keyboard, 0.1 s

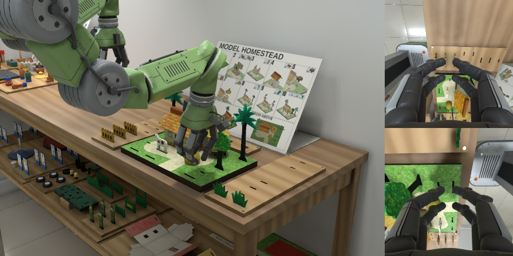R 7 467 1041, -10 98 17, -72 4 -69, 13, tips 19 -15 147, 18 15 146, -18 14 146, -18 -15 147. L -252 348 1377, 0 100 0, 72 0 69, 12, tips 18 14 147, 18 -14 147, -18 -14 147, -18 14 147. Base. Camera 535, 0 35 93, 100 0 0

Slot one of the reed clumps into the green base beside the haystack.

R> d12 f3 s18 j1 x1
